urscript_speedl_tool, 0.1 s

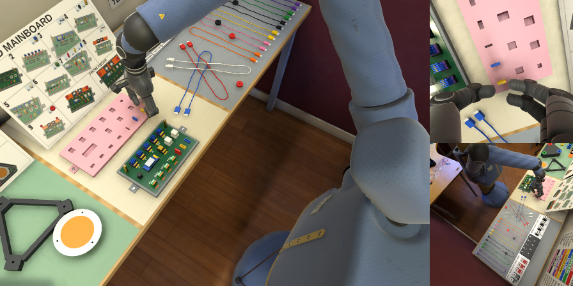R -206 841 646, -4 100 2, -57 -4 82, 21, tips 0 -22 159, 15 21 160, -15 21 160. Base. Camera 1618, 2 85 52, 100 -3 0

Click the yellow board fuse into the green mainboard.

speedl(in_tool([-0.003, 0.000, 0.018, -0.14, -0.22, 0.06]), a=5)
rq_move(220)
set_thumb([0.000, 0.000, 0.000])
set_index([0.000, 0.000, 0.000])
set_middle([0.000, 0.000, 0.000])
set_base([0.000, 0.000, 0.00])
